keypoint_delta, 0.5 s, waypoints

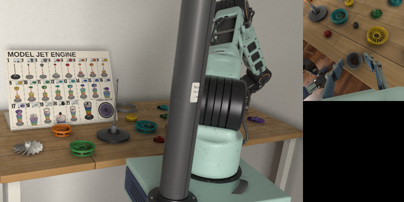R 274 493 1297, -48 87 15, 29 -1 96, 76. Base. Camera 1300, 3 30 95, 100 -10 0

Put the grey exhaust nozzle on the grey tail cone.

R500500500511500538490500463
